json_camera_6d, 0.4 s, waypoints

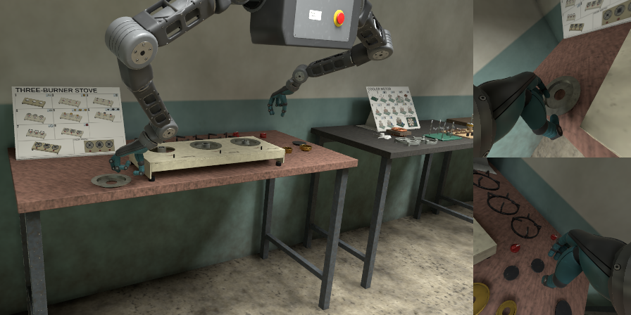R 195 -214 1951, -6 96 27, -74 -22 63, 45, tips 15 17 124, 24 76 126, 6 77 126, -10 40 66. L -369 59 1363, -17 95 28, 98 17 4, 26, tips 16 -19 107, 16 -76 108, 7 -44 74, -10 -41 66. Base. Camera 490, 6 -96 -27
{"right": {"position": [0.195, -0.214, 1.951], "rotation": [-0.668, 0.164, -0.726, -0.742, -0.225, 0.632], "gripper": 0.045, "thumb": [0.015, 0.017, 0.124], "index": [0.024, 0.076, 0.126], "middle": [0.006, 0.077, 0.126], "ring": [-0.010, 0.040, 0.066]}, "left": {"position": [-0.369, 0.059, 1.363], "rotation": [0.008, -0.279, 0.960, 0.985, 0.170, 0.042], "gripper": 0.026, "thumb": [0.016, -0.019, 0.107], "index": [0.016, -0.076, 0.108], "middle": [0.007, -0.044, 0.074], "ring": [-0.010, -0.041, 0.066]}, "base": [0.000, 0.000, 0.000]}

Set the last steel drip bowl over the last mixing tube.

{"right": {"position": [0.195, -0.214, 1.951], "rotation": [-0.668, 0.164, -0.726, -0.742, -0.225, 0.631], "gripper": 0.045, "thumb": [0.015, 0.017, 0.124], "index": [0.024, 0.077, 0.125], "middle": [0.006, 0.077, 0.126], "ring": [-0.010, 0.041, 0.065]}, "left": {"position": [-0.376, 0.094, 1.388], "rotation": [0.009, -0.280, 0.960, 0.983, 0.178, 0.043], "gripper": 0.026, "thumb": [0.016, -0.018, 0.107], "index": [0.016, -0.076, 0.108], "middle": [0.007, -0.044, 0.073], "ring": [-0.010, -0.041, 0.065]}, "base": [0.000, 0.000, 0.000]}
